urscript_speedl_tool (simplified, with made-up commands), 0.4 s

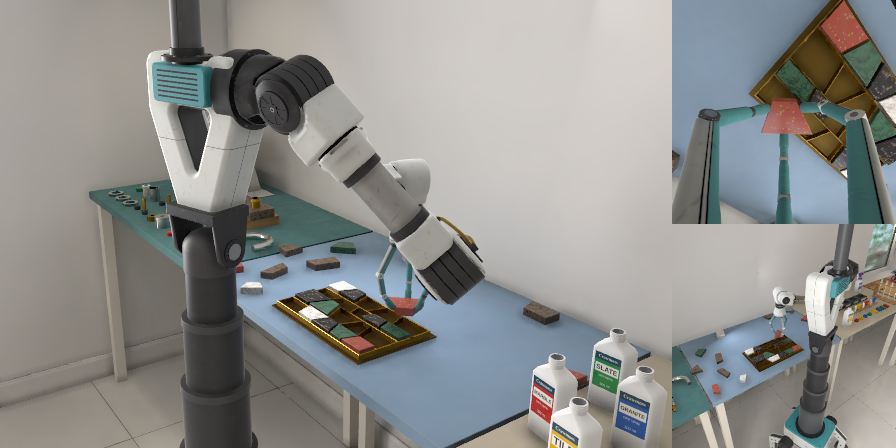R 162 682 1503, 1 100 0, -76 1 65, 50, tips 0 -30 199, 29 17 199, -27 16 199. Base. Camera 752, 0 31 95, 100 0 0

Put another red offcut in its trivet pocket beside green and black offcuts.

speedl(in_tool([0.145, 0.203, 0.018, 0.00, 0.00, 1.22]), a=5)
rq_move(204)
set_thumb([0.000, 0.000, 0.000])
set_index([0.000, 0.000, 0.000])
set_middle([0.000, 0.000, 0.000])
set_base([0.000, 0.000, 0.000])
